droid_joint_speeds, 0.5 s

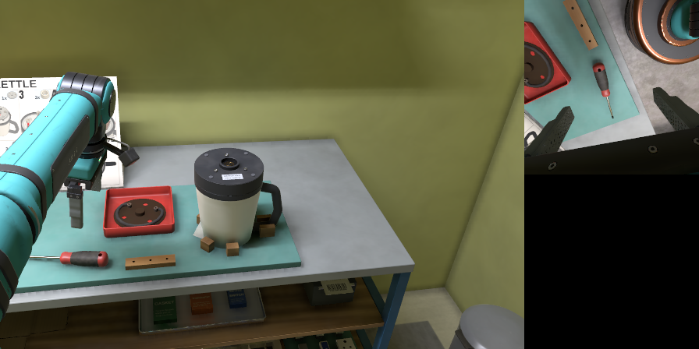R joints 34 -19 112 7 86 -88, 410 -200 210, 7 9 -99, -81 58 -1, 110. Base. Camera -412 10 811, 67 -51 -54, -57 -82 7

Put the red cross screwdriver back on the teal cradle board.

[-0.07, -0.01, -0.04, -0.14, 0.06, 0.08, 0.00, 0.000, 0.000, 0.000]
